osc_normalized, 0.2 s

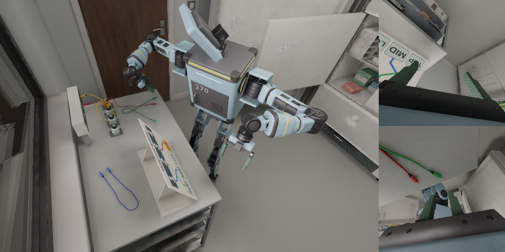R 142 -430 83, -46 48 -75, -72 -69 0, 32. L 441 339 200, 42 -1 -91, 1 100 -1, 110. Base. Camera 1050 454 1031, -59 -36 -73, -56 83 5

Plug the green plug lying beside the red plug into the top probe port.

[-0.005, -0.001, -0.062, 0.000, 0.000, 0.000, 0.42, 0.000, 0.000, 0.000, 0.000, 0.000, 0.000, -1.00, 0.000, 0.000, 0.000]
